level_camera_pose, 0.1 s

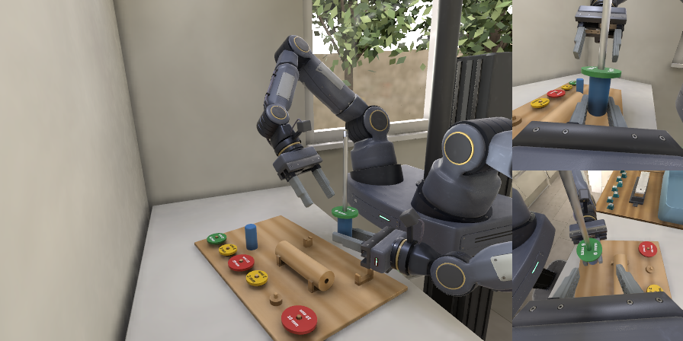R 128 257 663, 41 74 -53, -79 0 -61, 66. L 176 338 626, -68 0 73, 73 0 68, 31. Base. Camera 438, -2 27 96, 100 7 0
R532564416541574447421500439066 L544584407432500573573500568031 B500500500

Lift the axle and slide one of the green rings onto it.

R528564414532584457419501441066 L544584407432500573573500568000
